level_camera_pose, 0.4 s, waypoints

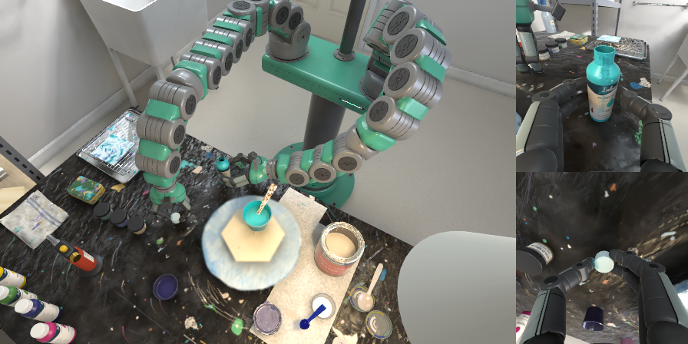R -263 797 387, -7 99 -14, 97 10 22, 19, tips 0 -17 145, 12 18 146, -12 19 146. L -116 770 535, -94 28 18, 19 0 98, 33, tips 0 25 145, 12 -24 146, -12 -25 146. Camera 1592, -1 83 56, 100 1 0
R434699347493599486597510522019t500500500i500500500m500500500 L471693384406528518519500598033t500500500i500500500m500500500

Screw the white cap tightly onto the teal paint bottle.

R448668361492599487598510515004t500516493i500487495m500487495 L471693384406527518519500598018t500483494i500513496m500513496
